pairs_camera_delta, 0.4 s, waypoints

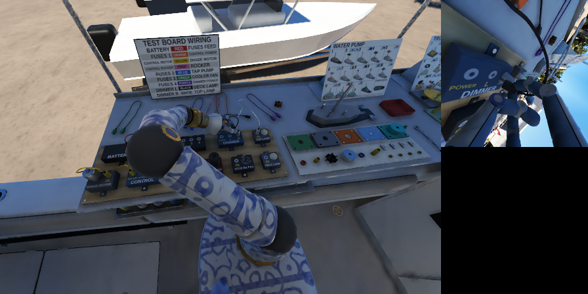R 56 -83 744, 79 14 60, 55 -61 -58, 19, tips 0 28 101, 12 2 144, -12 2 144. Base. Head -8 55. Camera 649, 0 -58 -82

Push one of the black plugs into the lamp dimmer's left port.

position x=+1 y=+1 z=+1 rotation rx=-0.1 ry=+0.3 rz=+0.2 grip=-15 thumb thumb_x=+0 thumb_y=+0 thumb_z=+0 index index_x=-21 index_y=-1 index_z=-11 middle middle_x=+21 middle_y=-1 middle_z=-11 | base forward=+0 left=+0 turn_left=+0.0 | head pan=+0.0 tilt=-0.2
